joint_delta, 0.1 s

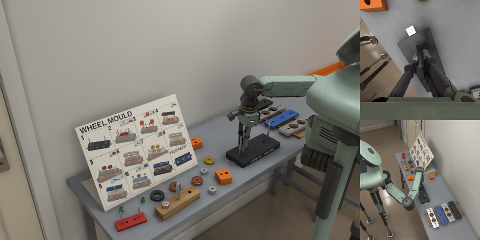R joints 71 100 -78 132 -75 92 -6, 571 -19 84, 1 0 -100, 93 -36 0, 9. Torso joints 618. Base. Camera -231 863 865, 71 -50 -50, -57 -82 0

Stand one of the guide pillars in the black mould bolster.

R500500499501499499500511
